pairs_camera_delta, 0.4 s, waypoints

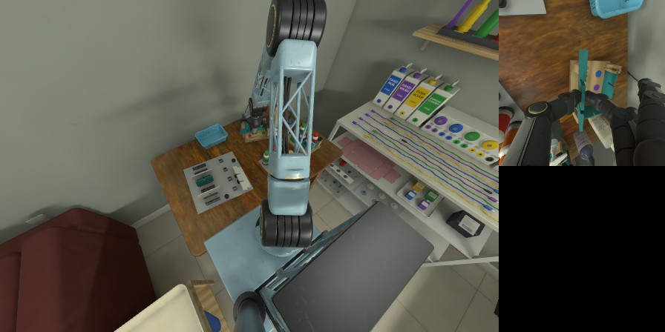R 14 -259 1123, -11 20 97, -24 -96 17, 0, tips 0 -11 174, 30 103 173, 0 11 177, -30 98 176. Camera 948, 0 -57 -82

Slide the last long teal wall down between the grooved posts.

position x=+51 y=-25 z=+34 rotation rx=+2.9 ry=+0.5 rz=+1.8 thumb thumb_x=+0 thumb_y=+32 thumb_z=-20 index index_x=+0 index_y=+0 index_z=+0 middle middle_x=+0 middle_y=-50 middle_z=-37 ring ring_x=+0 ring_y=+0 ring_z=+0
